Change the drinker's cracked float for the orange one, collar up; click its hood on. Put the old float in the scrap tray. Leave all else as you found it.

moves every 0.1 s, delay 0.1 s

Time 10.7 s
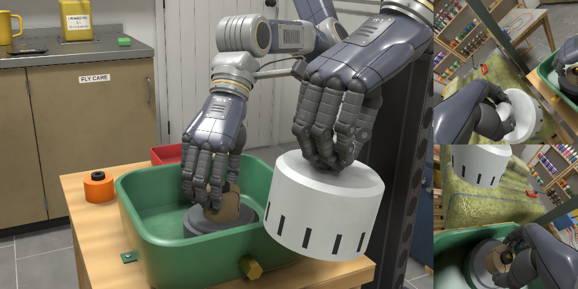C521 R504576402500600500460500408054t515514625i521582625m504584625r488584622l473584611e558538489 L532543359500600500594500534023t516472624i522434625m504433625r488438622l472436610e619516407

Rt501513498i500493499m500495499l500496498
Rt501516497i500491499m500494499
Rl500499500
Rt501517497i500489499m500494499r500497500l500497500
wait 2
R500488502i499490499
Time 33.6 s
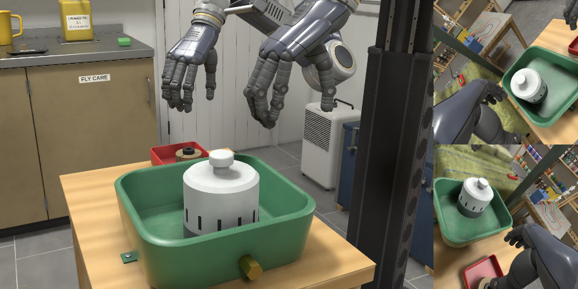C521 R493559463500600500451500413074t515502624i521592626m504591626r487592622l472593607e564551502 L527543395515599498597485518070t515496624i521411625m504411625r488410622l473411609e616517408

hold
hold
hold
hold
hold
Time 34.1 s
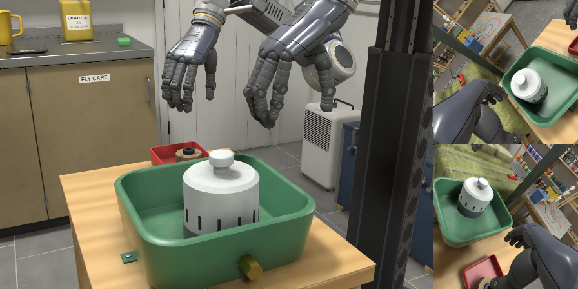C521 R493559463500600500451500413074t515502624i521592626m504591626r487592622l472593607e564551502 L527543395515599498597485518070t515496624i521411625m504411625r488410622l473411609e616517408

hold
hold
hold
hold
hold
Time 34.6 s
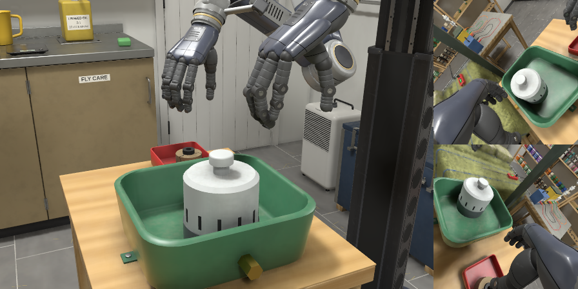C521 R493559463500600500451500413074t515502624i521592626m504591626r487592622l472593607e564551502 L527543395515599498597485518070t515496624i521411625m504411625r488410622l473411609e616517408

done
